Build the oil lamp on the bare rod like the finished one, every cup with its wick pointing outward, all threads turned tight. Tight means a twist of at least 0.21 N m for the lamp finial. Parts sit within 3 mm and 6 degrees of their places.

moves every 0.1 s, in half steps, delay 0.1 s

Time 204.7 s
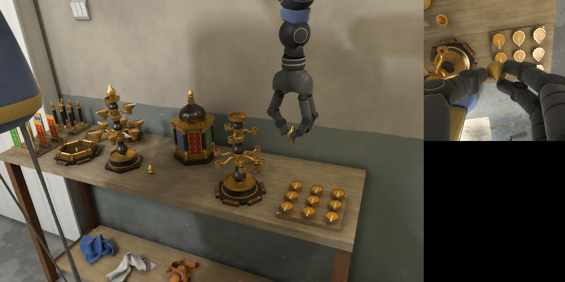C525 R546599476501600500584499445015t500480676i515522678m485514676e557460382

R418450483499436503500
R418448483498436501500
R418450483498438501500
R416446482499442503500
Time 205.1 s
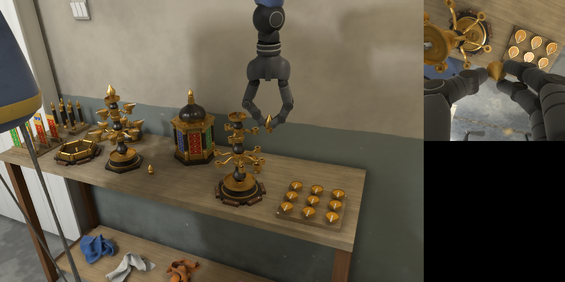C525 R530589472501600501599499490015t500480676i515522678m485514676e557452380

R420448483499458503500i500477490m500494498e494468502
R432456485498480501500e496472506
R453470491e496484508
R478486497
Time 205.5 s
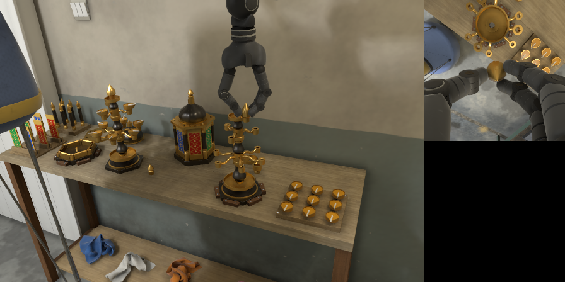C525 R515580469501600501599499515015t500480676i515521678m485514676e555445381

hold
hold
hold
hold
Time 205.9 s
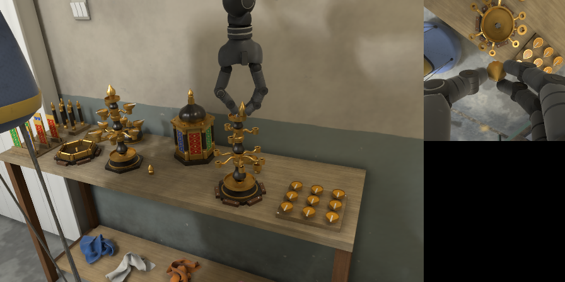C525 R514579468500600500599500515015t500480676i515522678m485514676e555444381

R494498500
hold
hold
R498496501
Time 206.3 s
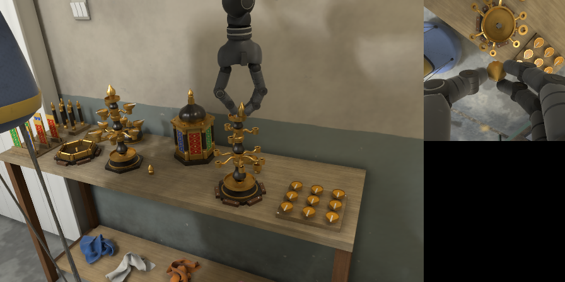C525 R513579468500600500599500515015t500480676i515522678m485514676e555444382

hold
R496496501
R494496508
R494496519i500476490m500495499
R493496534
R490496546501500497500
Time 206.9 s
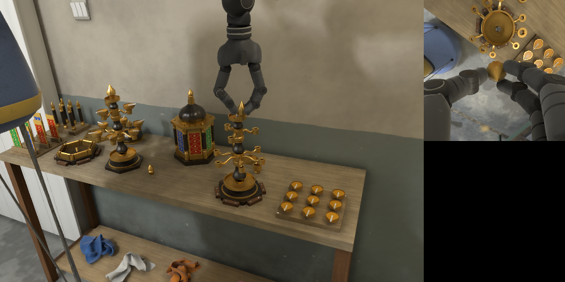C525 R513579470500600500599500514015t500480676i515522678m485515676e555444384

R488496553
R488496551501500496500
R490496539
R492498528501500497500
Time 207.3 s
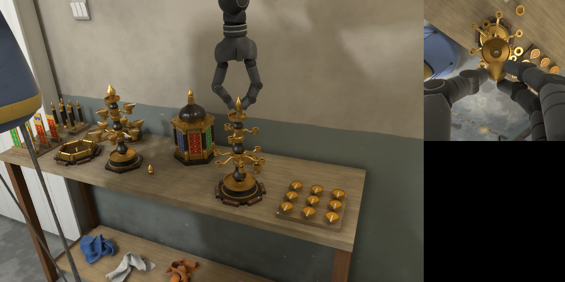C525 R512579481502600500599498514015t500480676i515521678m485515677e554444395

R496502512
R497508503
R497510499i500475489
R497512499
